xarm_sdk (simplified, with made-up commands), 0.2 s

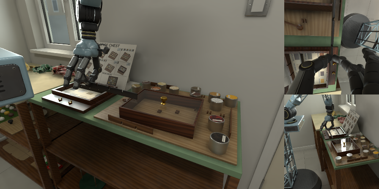R 465 175 150, -13 -3 -99, -97 -21 13, 0, tips 0 -11 175, 30 101 174, 0 10 177, -30 98 175. Base. Camera 94 -457 381, 69 60 -40, 66 -76 0
arm.set_servo_cartesian([465.2, 175.1, 149.7, 172.5, 0.0, -78.0])
arm.set_gripper_position(0)
arm.move_thumb(0.0, -11.0, 174.8)
arm.move_index(30.3, 100.8, 173.6)
arm.move_middle(0.0, 10.0, 176.9)
arm.move_ring(-30.3, 97.6, 174.8)
base.move(0.0, 0.0, 0.0)

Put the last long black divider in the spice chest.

arm.set_servo_cartesian([469.4, 239.5, 146.4, 172.5, 0.3, -78.0])
arm.move_thumb(0.0, 16.6, 158.8)
arm.move_index(30.3, 96.2, 175.7)
arm.move_middle(0.0, -32.5, 148.6)
arm.move_ring(-30.3, 94.8, 176.2)
base.move(-0.1, 0.0, 0.0)
